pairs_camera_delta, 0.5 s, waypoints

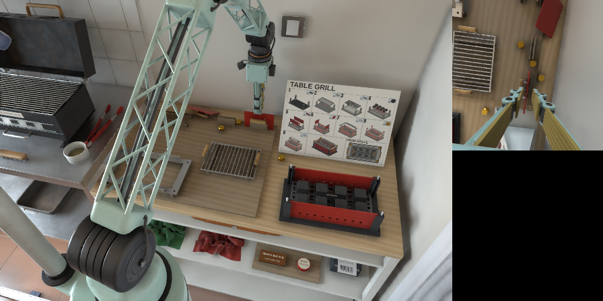R 140 -188 1445, 6 69 73, 26 -71 65, 26. Base. Camera 1054, -5 -69 -72

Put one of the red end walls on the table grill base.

position x=+3 y=+23 z=+19 grip=+1 | base forward=+0 left=+0 turn_left=+0.0
